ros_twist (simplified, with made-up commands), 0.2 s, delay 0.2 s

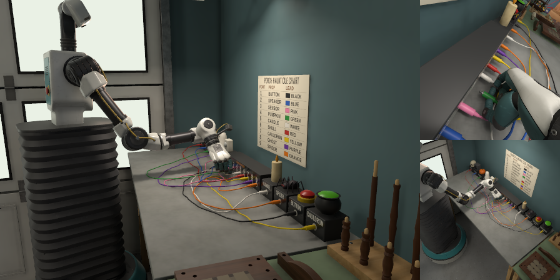R 513 -471 14, 23 -1 -97, -20 -98 -4, 1, tips 18 34 106, 19 56 108, 7 45 62, -10 43 56, -22 42 51. Base. Camera -277 -1530 419, 54 82 -19, 83 -56 -2

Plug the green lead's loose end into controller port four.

twist: {linear: {x: 0.003, y: -0.001, z: 0.000}, angular: {x: 0.00, y: 0.00, z: 0.00}}
gripper: {position: 0.000}
thumb: {thumb_x: 0.000, thumb_y: 0.000, thumb_z: 0.000}
index: {index_x: 0.000, index_y: 0.000, index_z: 0.000}
middle: {middle_x: 0.000, middle_y: 0.000, middle_z: 0.000}
ring: {ring_x: 0.000, ring_y: 0.000, ring_z: 0.000}
little: {little_x: 0.000, little_y: 0.000, little_z: 0.000}
cmd_vel: {linear: {x: 0.000, y: 0.000}, angular: {z: 0.00}}
